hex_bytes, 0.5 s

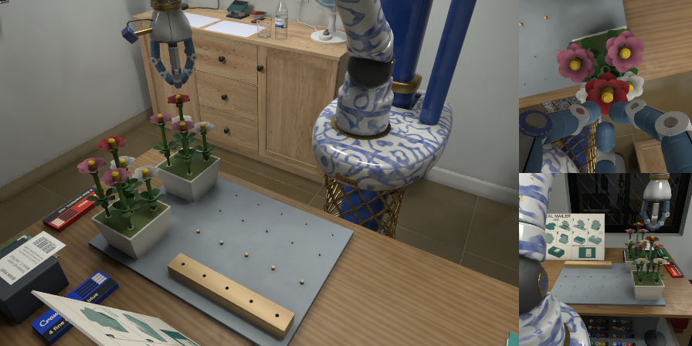R -183 331 789, 0 100 1, -25 -1 97, 10, tips 0 -14 146, 11 6 146, -11 6 146. Base. Camera 1426, 0 60 80, 100 1 0

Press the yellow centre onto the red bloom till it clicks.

7B982374D800800800DCA800800800800800800800800800800800800
